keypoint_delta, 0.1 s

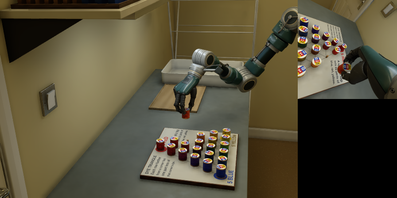R 132 574 1326, -4 100 -2, -77 -4 -64, 25, tips 14 27 124, 24 67 125, 6 67 125, -10 42 56, -22 42 51. Base. Camera 708, -1 37 93, 100 4 0

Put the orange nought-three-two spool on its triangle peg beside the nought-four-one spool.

R500504448487500491514500504t501512497i499493499m500495498r500499501l500500500 B500500500
